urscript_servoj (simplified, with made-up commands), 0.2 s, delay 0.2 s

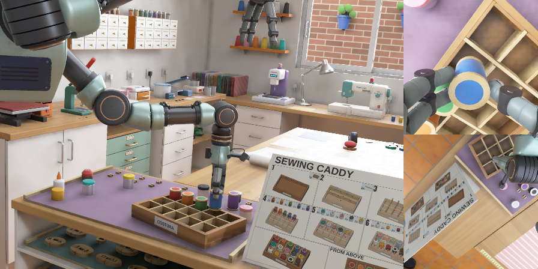R joints 108 -22 7 7 -113 -66, 625 3 1414, 0 0 -100, 0 100 0, 126, tips 0 -75 146, 12 74 147, -12 74 147. L joints 38 -11 55 -8 -94 69, 607 141 957, 0 0 -100, -46 -89 0, 29, tips 0 24 145, 12 -23 146, -12 -23 147. Torso joints 882. Base. Camera 13 -1156 1436, 37 90 -21, 93 -36 7
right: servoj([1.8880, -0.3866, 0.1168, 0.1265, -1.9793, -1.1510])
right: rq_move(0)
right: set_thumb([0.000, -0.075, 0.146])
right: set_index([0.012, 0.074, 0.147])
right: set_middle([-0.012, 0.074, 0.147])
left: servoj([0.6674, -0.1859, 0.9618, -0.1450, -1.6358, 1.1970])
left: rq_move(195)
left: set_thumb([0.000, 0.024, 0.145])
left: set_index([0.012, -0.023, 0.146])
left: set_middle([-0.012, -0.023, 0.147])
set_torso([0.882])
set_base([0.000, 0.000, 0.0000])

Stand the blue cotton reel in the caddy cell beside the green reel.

right: servoj([1.8862, -0.3866, 0.1195, 0.1262, -1.9807, -1.1509])
left: servoj([0.6642, -0.1834, 0.9533, -0.1419, -1.6206, 1.1969])
left: rq_move(226)
left: set_thumb([0.000, 0.012, 0.141])
left: set_index([0.012, -0.014, 0.144])
left: set_middle([-0.012, -0.012, 0.144])
set_base([0.000, 0.000, 0.0001])
